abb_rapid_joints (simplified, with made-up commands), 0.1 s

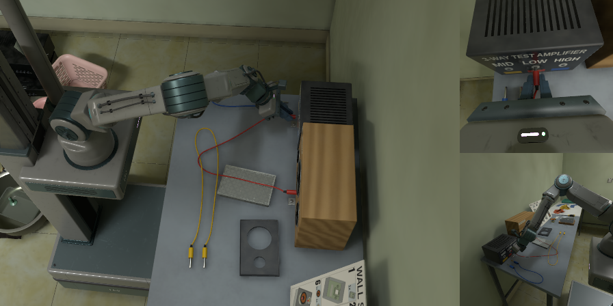R joints 11 56 48 109 -119 46 -67, 644 208 854, 65 2 -76, 4 -100 0, 12. Torso joints 519. Camera 602 -754 2252, -8 50 -86, 99 11 -3
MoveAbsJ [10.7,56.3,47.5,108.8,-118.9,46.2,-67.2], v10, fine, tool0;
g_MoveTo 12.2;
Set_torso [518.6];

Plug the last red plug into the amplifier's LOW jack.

MoveAbsJ [10.4,57.0,47.0,106.7,-119.5,45.6,-67.9], v100, fine, tool0;
g_MoveTo 0.0;
